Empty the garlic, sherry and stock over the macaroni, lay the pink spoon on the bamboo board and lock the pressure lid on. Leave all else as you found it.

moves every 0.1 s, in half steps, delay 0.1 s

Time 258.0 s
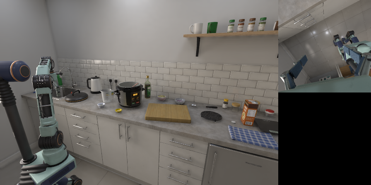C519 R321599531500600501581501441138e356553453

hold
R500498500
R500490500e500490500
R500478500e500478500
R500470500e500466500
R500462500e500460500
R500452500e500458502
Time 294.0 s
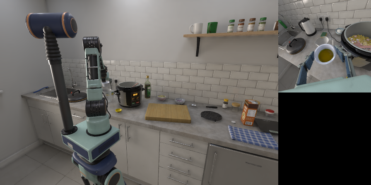C519 R420587592490557582599500512082e435500460

R579460499498514500500
R582466512498516501500
R583474529497518503500
R579482538497518505500
R577488546494518507500
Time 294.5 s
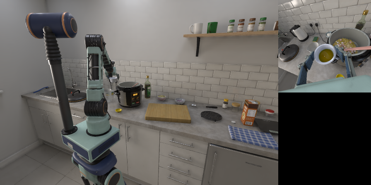C519 R442578595501559581600502497082e441500460

R578494550494518507500
R573500553494518507500
R568502552496516507500
R557504543497514505500
R546506532497512503500
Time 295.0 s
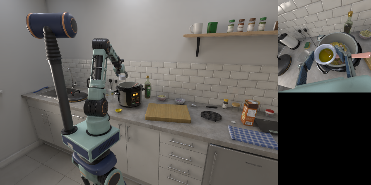C519 R462577609510564576598508480082e447506474

R523504516500506502500
hold
R500498498
hold
hold
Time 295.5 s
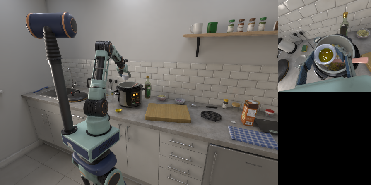C519 R467578612512565575597509477082e447507476

hold
R499500504497504505500
R500502508493510511500
R500504510490516516500
R499504512488520522500
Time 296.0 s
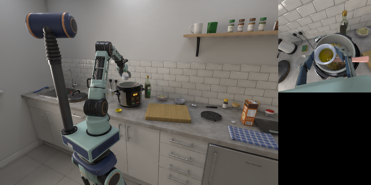C519 R467579613512569572595514472082e447509479

R501502515488522524500
R502502515490522522500
R501502515493522521500
R502502515493524519500
R504500516495526519500
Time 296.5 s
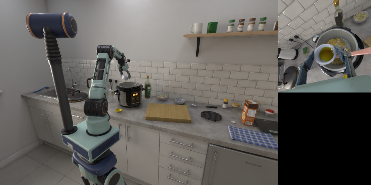C519 R467580617510577563582529451082e446515488

R502500515497526522500
R505498514497528522500
R507498514499528520500
R507498514500526518500
R506500510500524518500
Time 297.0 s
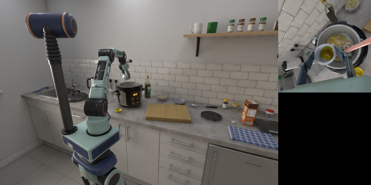C519 R468580621509581557560542431082e446521495

R506498510502526517500
R508498510502526517500
R506498510502526517500
R510500511504526517500
R510498511505528520500
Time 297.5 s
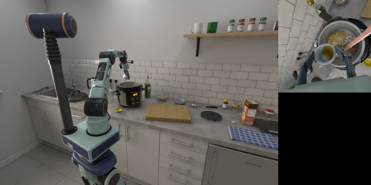C519 R470580624509582556531551420082e446525498

R509498506505528520500
R509500504506528518500
R509498504508526518500
R509498504508524518500
R512500503508524516500
